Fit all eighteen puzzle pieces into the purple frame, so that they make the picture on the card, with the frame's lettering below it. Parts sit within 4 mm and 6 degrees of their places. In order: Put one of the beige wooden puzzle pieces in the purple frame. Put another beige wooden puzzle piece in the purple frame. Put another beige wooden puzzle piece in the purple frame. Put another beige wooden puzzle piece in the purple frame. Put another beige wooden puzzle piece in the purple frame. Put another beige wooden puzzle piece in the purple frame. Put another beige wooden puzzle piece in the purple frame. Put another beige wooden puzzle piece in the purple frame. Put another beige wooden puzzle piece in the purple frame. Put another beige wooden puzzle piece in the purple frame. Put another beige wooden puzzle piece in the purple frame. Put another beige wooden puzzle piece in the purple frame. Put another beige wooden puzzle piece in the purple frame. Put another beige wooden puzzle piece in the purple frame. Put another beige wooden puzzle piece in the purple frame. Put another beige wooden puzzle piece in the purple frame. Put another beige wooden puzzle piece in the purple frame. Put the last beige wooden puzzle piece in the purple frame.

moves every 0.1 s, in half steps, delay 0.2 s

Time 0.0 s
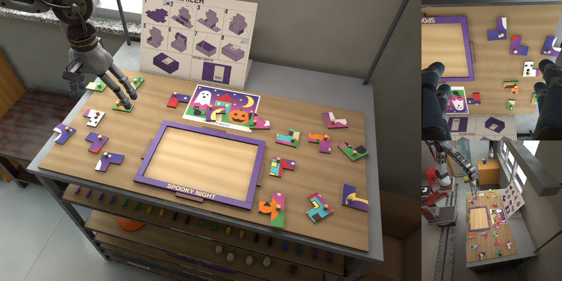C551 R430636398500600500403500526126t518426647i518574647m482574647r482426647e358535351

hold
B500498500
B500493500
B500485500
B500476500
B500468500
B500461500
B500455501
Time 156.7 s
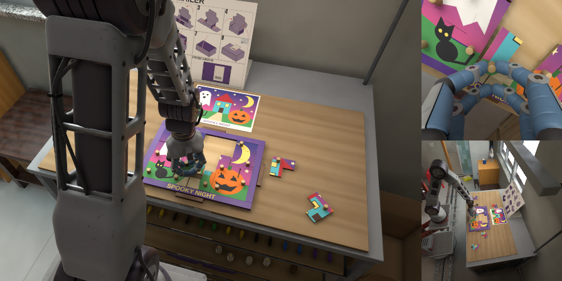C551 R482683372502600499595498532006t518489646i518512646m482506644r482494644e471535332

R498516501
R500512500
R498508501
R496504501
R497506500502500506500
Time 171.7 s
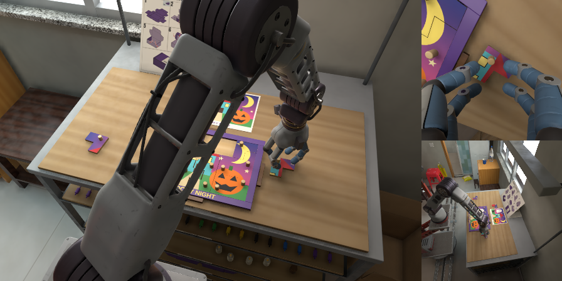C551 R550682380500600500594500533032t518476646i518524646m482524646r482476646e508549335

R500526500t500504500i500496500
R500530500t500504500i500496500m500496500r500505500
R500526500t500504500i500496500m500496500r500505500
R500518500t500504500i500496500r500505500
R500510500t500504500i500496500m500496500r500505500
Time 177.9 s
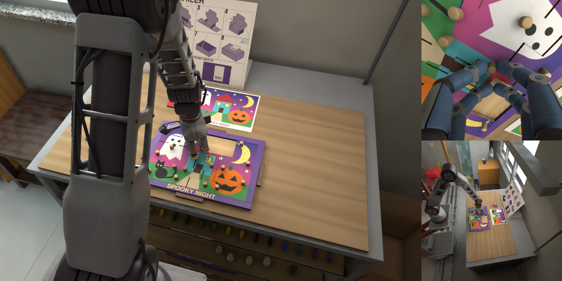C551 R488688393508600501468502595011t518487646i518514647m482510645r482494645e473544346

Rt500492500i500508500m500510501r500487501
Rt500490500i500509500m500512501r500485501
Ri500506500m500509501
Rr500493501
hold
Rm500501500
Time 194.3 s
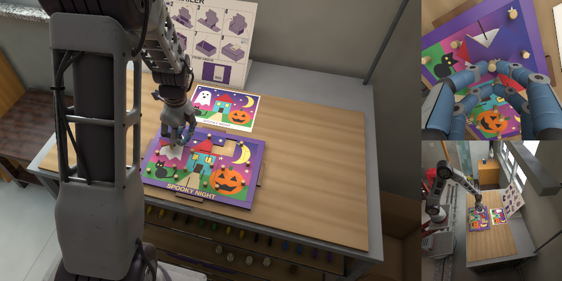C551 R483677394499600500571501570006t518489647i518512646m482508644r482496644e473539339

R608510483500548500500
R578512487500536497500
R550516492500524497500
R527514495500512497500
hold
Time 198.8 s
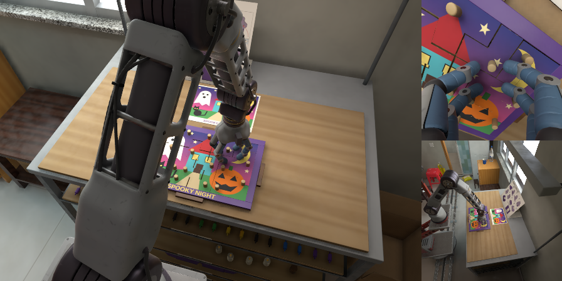C551 R513688389497600500595503530031t518476647i518524646m482523646r482477646e491547343

R500490500
R500482500
R500472500
R500462500
R494434502
R485406504
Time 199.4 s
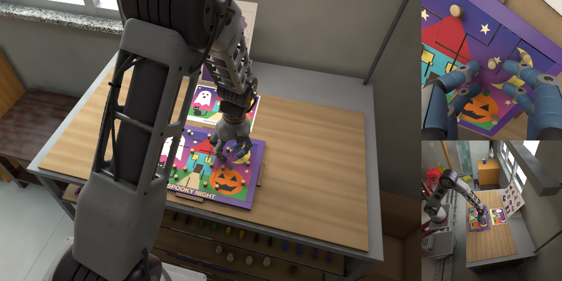C551 R513684389497600500595503530031t518476647i518524646m482523646r482477647e489544340

R468388508500500497500
R453388513
R440400519
R436416520
R430450519499500498500
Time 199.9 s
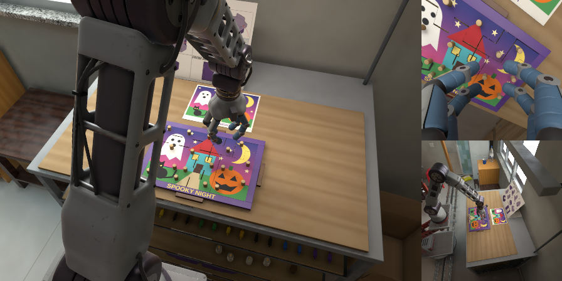C551 R506660391499600500595501530031t518476647i518524646m482523646r482477647e478533326

R430478519
R439498517
R452500514500500500500
R468502508
R480502507
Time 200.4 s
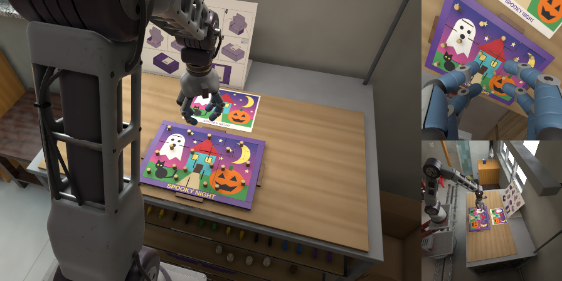C551 R489651395500600500595500530031t518476647i518524646m482523646r482477647e470531323

hold
R497500503
hold
hold
hold
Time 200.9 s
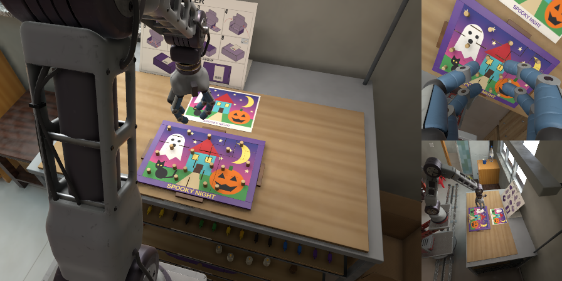C551 R486651396500600500595500530031t518476647i518524646m482523646r482477647e469531324

hold
hold
hold
hold
hold
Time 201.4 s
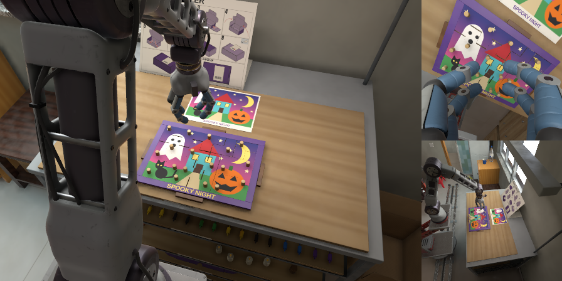C551 R486651396500600500595500530031t518476647i518524646m482523646r482477647e469531324

hold
hold
hold
hold
hold
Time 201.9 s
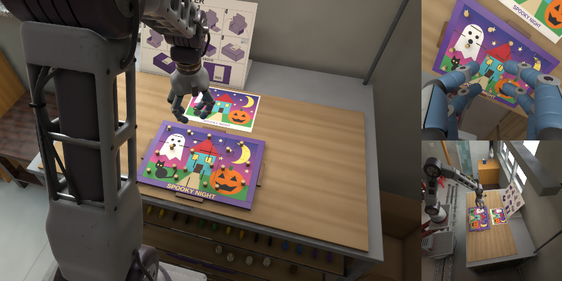C551 R486651396500600500595500530031t518476647i518524646m482523646r482477647e469531324

done
